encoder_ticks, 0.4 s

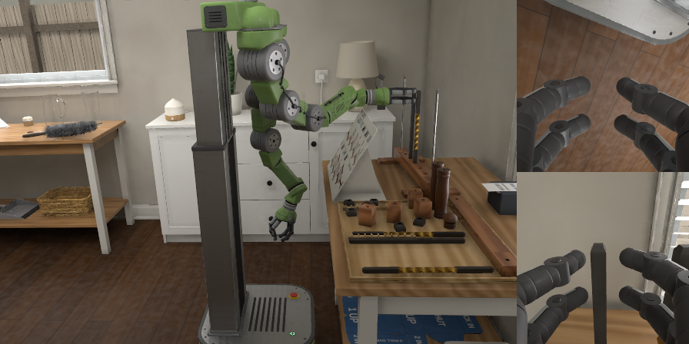R joints -57 31 23 47 81 63 -32, 632 279 1083, 100 6 0, 6 -100 3, 27, tips 18 -21 146, 18 22 147, -18 22 146, -18 -22 147. L joints 48 -19 9 50 144 67 144, 75 288 459, -36 -2 -93, -88 -33 34, 20, tips 18 18 146, 18 -18 146, -18 -18 146, -18 18 146. Torso joints 694. Base. Camera 211 -1610 1402, -10 94 -31, 99 9 -5
1401,2397,2310,2581,2967,2768,1686,27,18,-21,146,18,22,147,-18,22,146,-18,-22,147,2599,1836,2152,2620,3687,2808,3692,20,18,18,146,18,-18,146,-18,-18,146,-18,18,146,694,0,0,2048

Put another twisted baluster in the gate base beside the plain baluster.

1368,2328,2370,2648,2969,2830,1618,27,18,-21,146,18,22,147,-18,22,147,-18,-21,147,2600,1836,2152,2620,3687,2808,3692,20,18,18,146,18,-18,146,-18,-19,147,-18,19,147,694,0,0,2048
